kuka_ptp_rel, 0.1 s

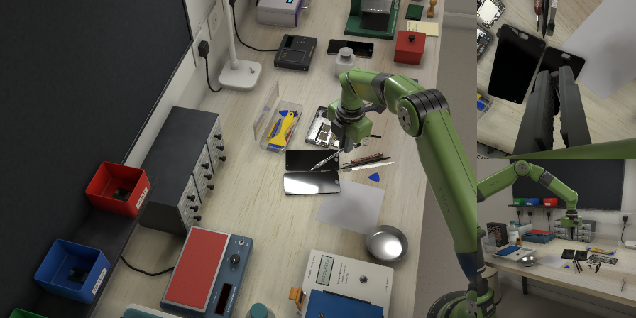R joints 10 58 68 -17 64 -124, 520 -93 114, 0 0 -100, -99 -12 0, 9. Camera -92 434 1101, 58 -22 -78, -46 -88 -9

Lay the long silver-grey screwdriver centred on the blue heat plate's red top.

PTP_REL {A1 -2.39, A2 -0.78, A3 1.41, A4 0.25, A5 -0.69, A6 0.27}
GRIP(0.2)
